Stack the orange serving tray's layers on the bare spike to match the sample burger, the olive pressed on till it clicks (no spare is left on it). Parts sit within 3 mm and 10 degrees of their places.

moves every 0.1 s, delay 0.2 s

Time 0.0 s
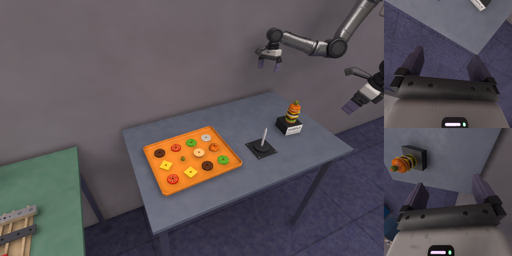C540 R608637547498598479435514575094e689607550 L657621433473594521573505569094e749593412

hold
B501500500
B505500500
B511500500
B517500500
B523500500
B528500500
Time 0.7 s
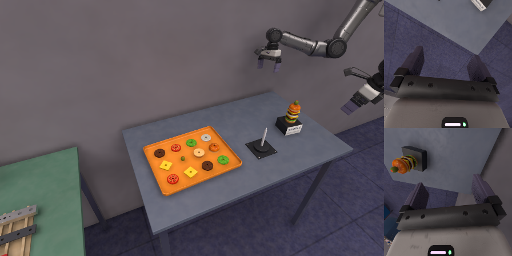C540 R606637546498598479435515575094e686607548 L655622432473594521573505569094e745593411

B533500500
B538500500
B543499500
B548499501
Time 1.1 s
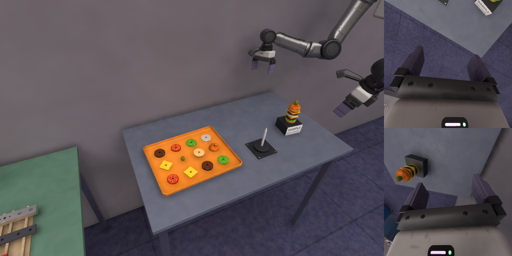C540 R597637542498598479435514575094e678607545 L645621428473594521573505569094e737593407

B552500501
B556500500
B560500500
B564500500
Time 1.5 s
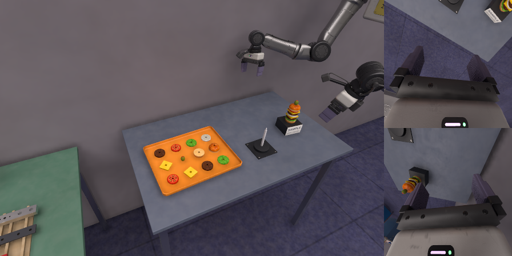C540 R577637533498598479435515575094e655607534 L626621419473594521572505569094e715593397

B567499500
B570499500
B573500501
B575500501
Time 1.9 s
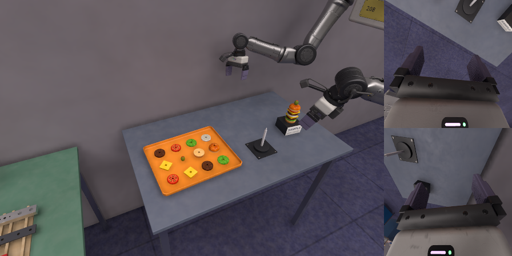C540 R553637522498598479435515575094e630607523 L601621408473594521572505569094e690593386

B576499501
B578499500
B579500500
B579500500
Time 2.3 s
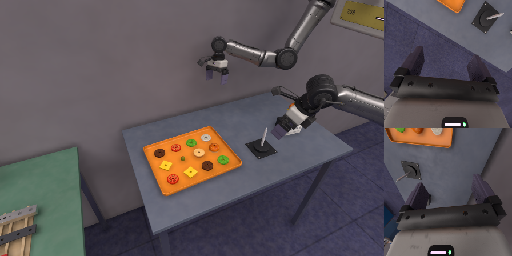C540 R528637511498598479435514575094e609607513 L577621396473594521572505569094e669593376

B579499500
B579499500
B579499501
B577499501
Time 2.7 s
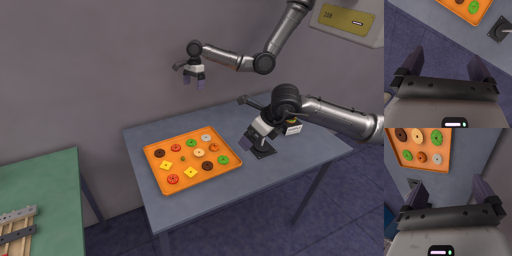C540 R495637496498598479435514575094e572607497 L544622381473594521572505569094e632593359

B576500500
B574500500
B572499500
B569499501
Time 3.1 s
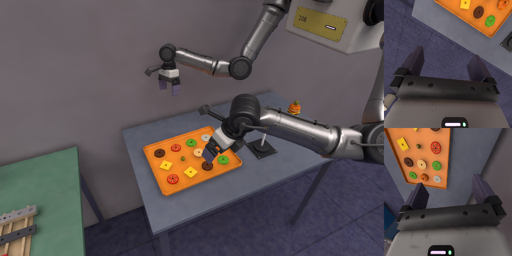C540 R466637482498598479435514575094e544607483 L515622368473594521572505569094e604593346

B566499500
B562499500
B559500500
B555500501
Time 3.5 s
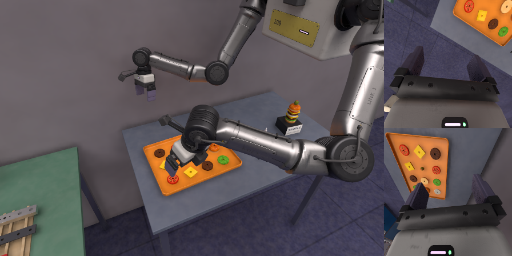C540 R441637470498598479435515574094e519607472 L490621356473594521572505569094e579593335

B551499501
B546499500
B541500500
B536500500
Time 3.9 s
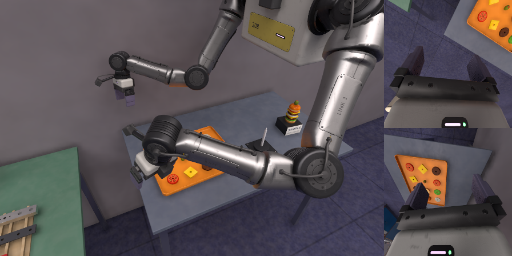C540 R423637462498598479435515574094e504607465 L472621348473594521572505569094e564593328

B531499500
B526499500
B520500500
B515500500
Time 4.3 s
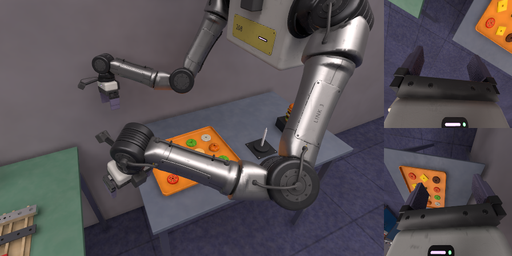C540 R407637455498598479435514574094e487607458 L457621341473594521572505569094e548593321

B509500500
hold
hold
hold
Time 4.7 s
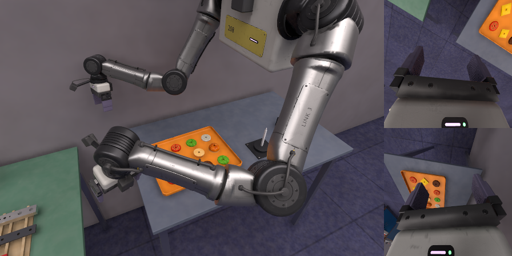C540 R402637453498598479435514574094e484607456 L452621339473594521572505569094e544593319

hold
hold
hold
hold
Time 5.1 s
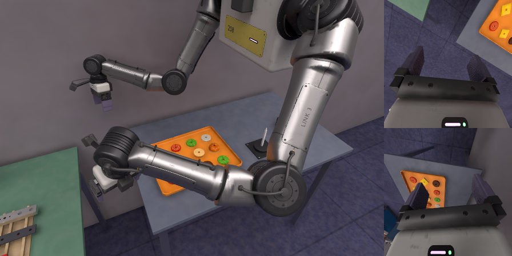C540 R403637453498598479435514574094e484607456 L452621339473594521572505569094e544593319

R498499499
R492494494500499502500
R481485486500496504500
R468474477501494507500
R457463471502493510500e469477494
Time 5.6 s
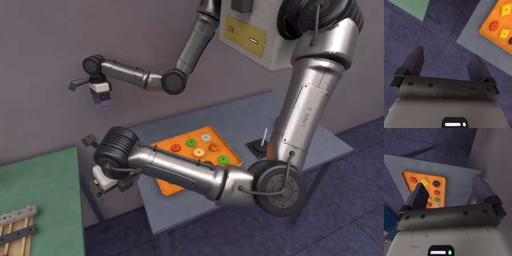C540 R402637452498598479434514574094e483606456 L452621339473594521572505569094e544593319

R451452465502491512500e464470494
R448444463503490514500e461464493
R447437464504491515500e461458492
R450434466505491516500e463455493
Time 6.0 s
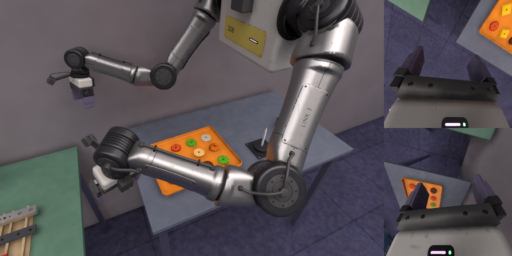C540 R383620439486597481425502566094e467593452 L452621339473594521572505569094e544593319

R455433471505492515500e467454495
R462436477505494514500e472456496
R469444483505495512500e477461498
R476455488504496510500e483468499
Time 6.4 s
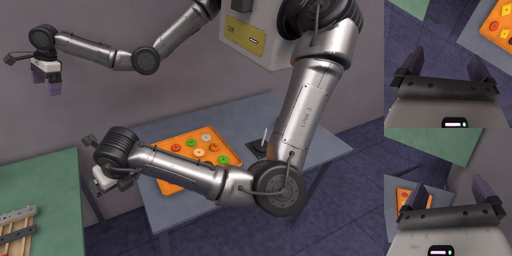C540 R364593425468593485419481556094e453575450 L452621339473594521572505569094e544593319

R484469493503498507500e489478499
R492482497502499504500e495488500
R497493499
hold
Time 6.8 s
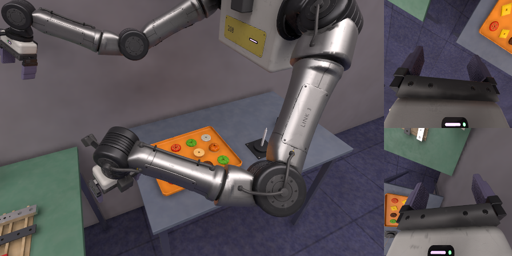C540 R355577421457590488420468551094e448565449 L452621339473594521572505569094e544593319

hold
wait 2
L500501501499501500500
L500502502499504501500
L500502504498506501500
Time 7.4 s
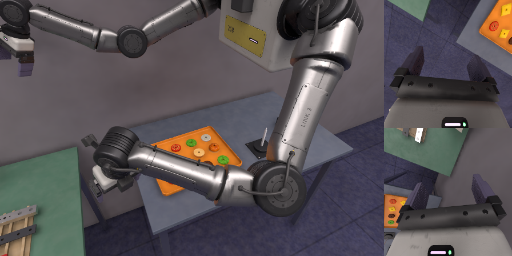C540 R355576421456589488420467551094e448564449 L452621339473594521572505569094e544593319

L501504505497508501500
L500505507495510502500
L500506509494513503500e499503504
L501506510494515503500e499504505
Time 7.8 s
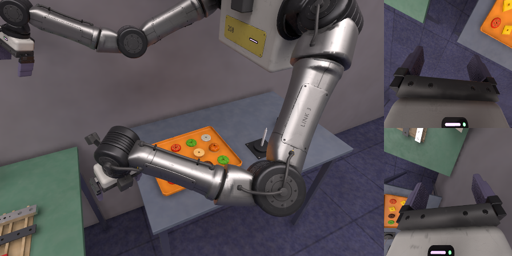C540 R355576421456589488420467551094e448564449 L452623341474594520578509562094e544593319

L502507512493517503500e499504505
L502508513492520503500e499503504
L501509515492522503500e498503504
L502510516491524503500e498503504
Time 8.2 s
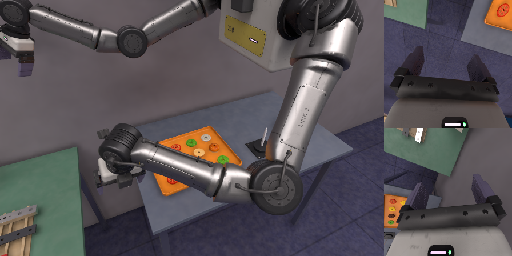C540 R355576421456589488420467551094e448564449 L452625344474595517588516545094e544594320

L502511517490526504500e498503505
L503511518489528504500e499504506
L503511520489530504500e499504506
L504511522489532505500e498504506
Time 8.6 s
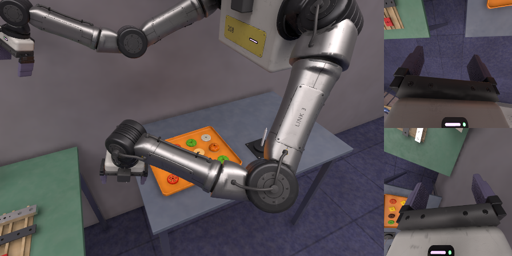C540 R355576421456589488420467550094e448564449 L453630352474596513597525505094e543596323

L504512523488534505500e498504506
L505512524487535504500e498505507
L505511525487536504500e498505507
L506511526486538505500e499505507
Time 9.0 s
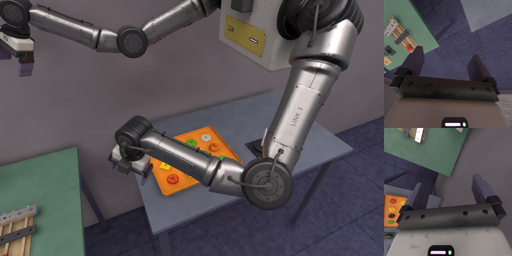C540 R355576421456589488420467551094e448564449 L455635361473596509586528457094e542597325

L507512527486540505500e499505508
L509512528485541505500e499505508
L509511529485542505500e499505508
L510510530485543505500e499506508
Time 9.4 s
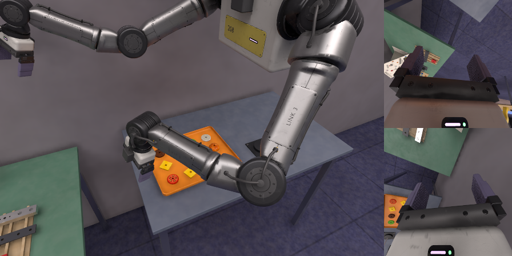C540 R355576421456589488420467550094e448564449 L457639370471596505554521419094e541599328

L511510531485543505500e499506509
L512509531484544505500e499505509
L512509531483545505500e499505509
L513508531483545506500e499505509
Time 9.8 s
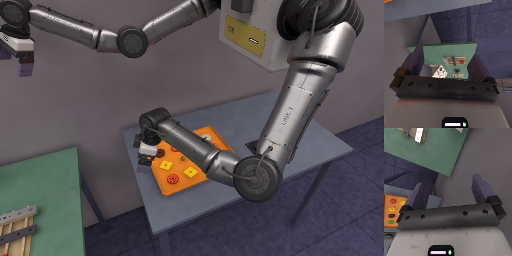C540 R355576421456589489420467550094e448564449 L461643382467594504496503400094e541601331

L514507532484545506500e499505508
L515506532483544506500e500505508
L516505532483544507500e500505509
L517505532483544507500e500505509
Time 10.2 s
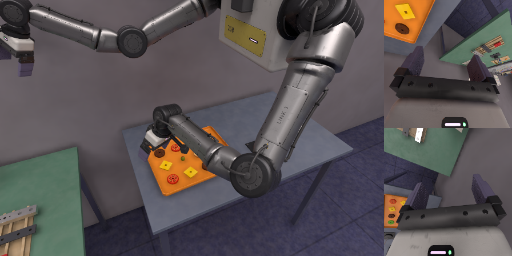C540 R355576421456589489420467551094e448564449 L467647397461592504433475430094e540604336

L518505531483543507500e500505508
L518504531483543508500e500505508
L519502530483542509500e501504508
L520502529483541509500e501504508
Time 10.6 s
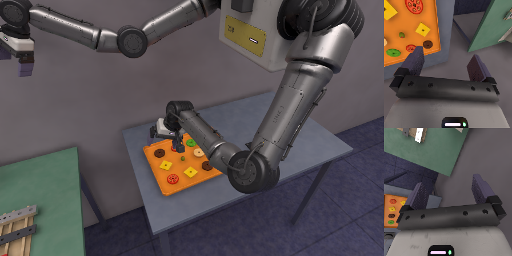C540 R355576421456589489420467550094e448564449 L473649410455589508411456489094e540606339

L520501528484539509500e500504508
L520500527484538509500e500504507
L520499526485537510500e500504507
L520499526485535510500e500503507
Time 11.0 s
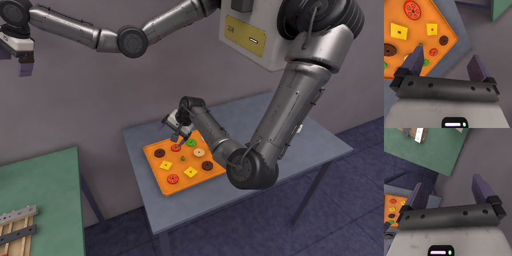C540 R355576421456589489420467550094e448564449 L481649422451586514428450549094e540607342

L520499524486533510500e501503507
L520499522486532510500e501503507
L520499521487531510500e501503506
L519498520488529510500e500503506
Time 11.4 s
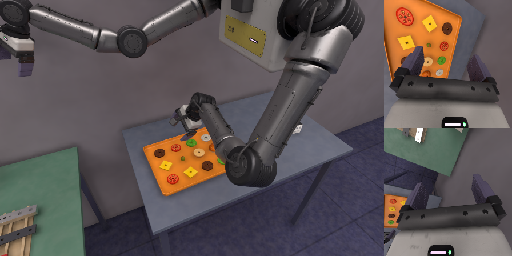C540 R355576421456589489420467551094e448564449 L489649432447582522469458585094e540609345

L517497518489526510500e501502505
L517497516489524510500e501502505
L516497515490522509500e501502505
L515498514491521508500e500502504
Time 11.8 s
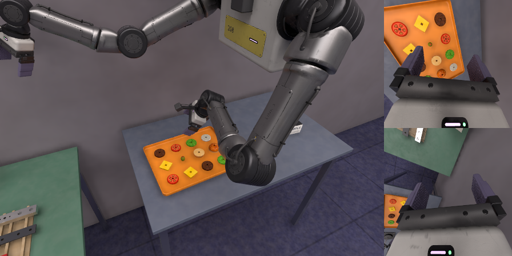C540 R355576421456589488420467550094e448564449 L497648440446579529510472596094e541609347

L514498512493519508500e500502503
L512497511493516508500e500502503
L511497509494514507500e501501503
L509498508495512506500e501501503
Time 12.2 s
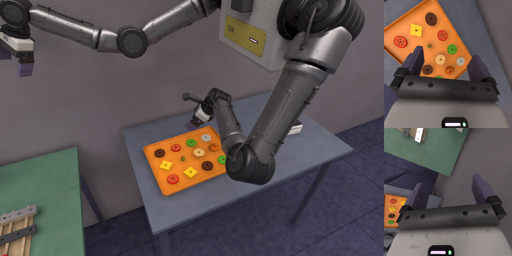C540 R355576421456589488420467550094e448564449 L502647445446577534537486592094e541610348

L508499506496510504500e500501502
L506499505497507503500e500501502
L504498504498505503500e500500501
L503499502498503502500
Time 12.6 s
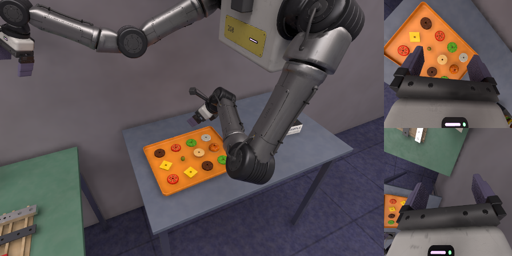C540 R355576421456589488420467550094e448564449 L507646449446575538555497584094e541611350

L502500501499502501500
hold
hold
R500501500 L500501499
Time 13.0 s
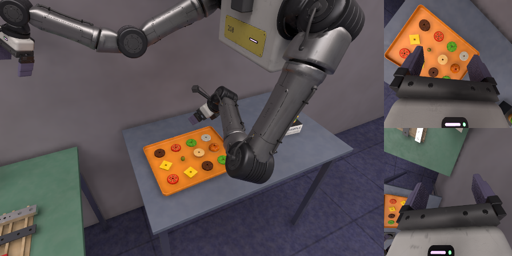C540 R355576421456589488420467550094e448564449 L508646450445574539558500581094e541611350

R500505500e500505500 L500504500e501505500
R500511500e500512500 L500511500e501512500
R500518500e500519500 L500518500e500519500
R500523500e501523500 L500523500e500522500
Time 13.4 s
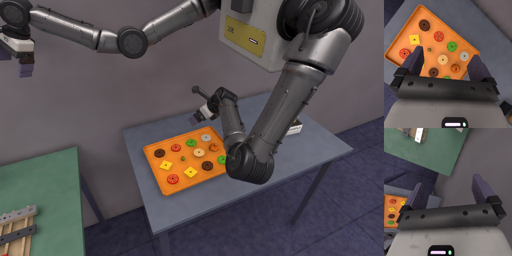C540 R355577421456589488420467551094e448565449 L508647449445574539558500581094e541611350

R500528500e501526500 L500528500e502523500
R500528500e502526500 L500528500e502523500
R500525500e501524500 L500524500e501523500
R500521499e500523500 L500522500e500522500
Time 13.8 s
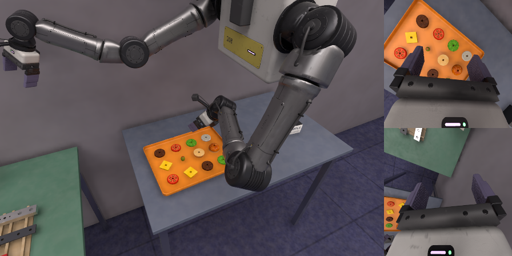C540 R355589421456589488420467551094e448576449 L508659450446574539558500581094e541622350

R500520500e500522500 L500521500e500522500
R500521500e500522500 L500522500e500522500
R500523500e500523500 L500523500e500522500
R500522500e500523500 L500522500e500522500
